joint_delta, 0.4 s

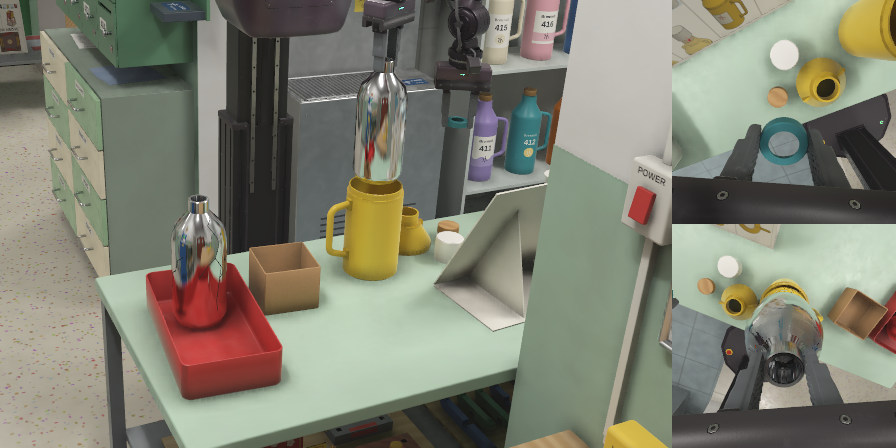R joints 129 3 -116 84 -71 41 139, 491 19 440, 0 0 -100, 49 -87 0, 35. L joints 115 48 -123 111 -71 10 124, 450 225 287, 0 0 -100, -45 -89 0, 42. Torso joints 859. Base. Camera 1995 -845 924, -80 42 -43, 44 90 5

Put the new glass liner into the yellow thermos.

R491502500505505489505485 L500500500500500500500488 B500500500
